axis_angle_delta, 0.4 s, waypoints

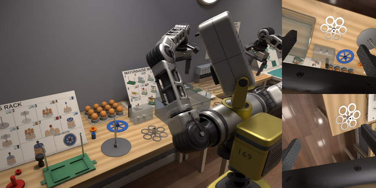R 285 -524 1246, 25 -3 -97, 97 -5 25, 110. L 398 -64 1272, 0 0 -100, 0 100 0, 110. Base. Camera -317 683 1617, 74 -53 -41, -58 -81 0

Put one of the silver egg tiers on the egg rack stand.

right position: 1.3 -4.2 -4.5; rotation: 0.21 -0.10 -0.97 37.1
left position: 0.0 0.0 0.0
